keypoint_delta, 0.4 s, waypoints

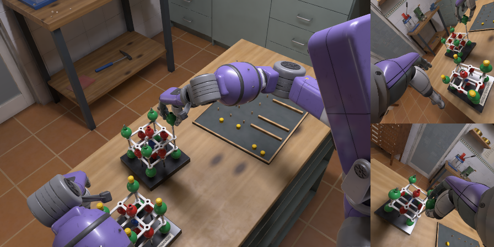R -86 750 731, -10 99 10, -73 -14 67, 28, tips 15 24 124, 24 66 126, 7 68 125, -10 43 56. L -271 702 410, 0 100 0, 30 0 -95, 96, tips 15 12 123, 21 -106 124, 4 -106 125, -13 -107 122. Base. Camera 978, -4 73 68, 100 6 0

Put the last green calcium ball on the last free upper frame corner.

R501535501487498508509502489t501511497i499493498m500495499r500500500 L500500500 B500500500
